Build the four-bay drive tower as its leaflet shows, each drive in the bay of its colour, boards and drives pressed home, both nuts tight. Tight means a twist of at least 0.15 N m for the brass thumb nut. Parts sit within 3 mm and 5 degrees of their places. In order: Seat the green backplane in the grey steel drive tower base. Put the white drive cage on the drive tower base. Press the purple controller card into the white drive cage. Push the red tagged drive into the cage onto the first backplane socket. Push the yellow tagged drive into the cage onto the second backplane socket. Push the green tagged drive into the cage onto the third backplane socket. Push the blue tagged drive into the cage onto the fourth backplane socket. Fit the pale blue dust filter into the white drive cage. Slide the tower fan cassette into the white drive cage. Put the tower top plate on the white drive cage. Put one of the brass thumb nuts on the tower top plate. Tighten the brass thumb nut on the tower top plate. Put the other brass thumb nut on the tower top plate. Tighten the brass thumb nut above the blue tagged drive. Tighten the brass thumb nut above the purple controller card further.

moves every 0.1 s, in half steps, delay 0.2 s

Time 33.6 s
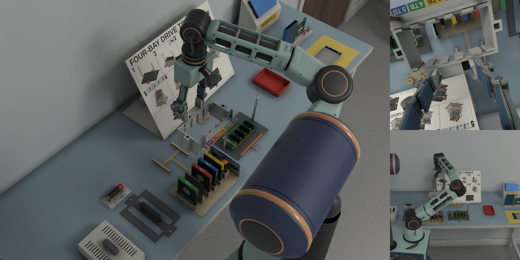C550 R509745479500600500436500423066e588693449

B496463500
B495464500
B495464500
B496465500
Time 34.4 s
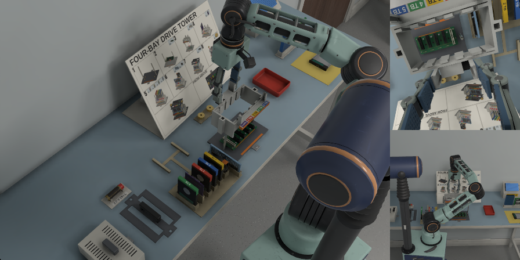C550 R534745498500600500436500423066e613693467

B498480500
B498484500
B499489500
B499493500
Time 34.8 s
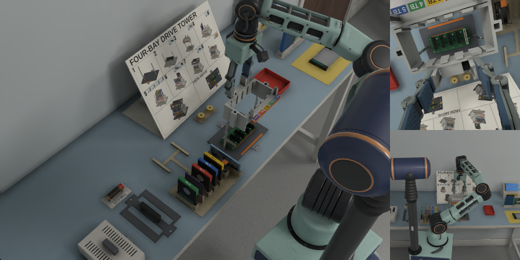C550 R542745504500600500436500423066e622694473

hold
hold
hold
hold
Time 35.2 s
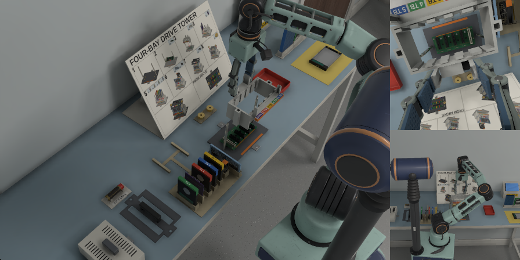C550 R544745505500600500436500423066e625694475

hold
R481502512
R465508524
R471518521
R488522511
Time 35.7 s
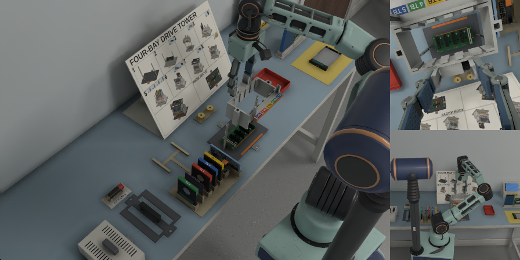C550 R543745506500600500436500423066e623694476

R500526503
R500532500
R500542500
R500548500500500500500
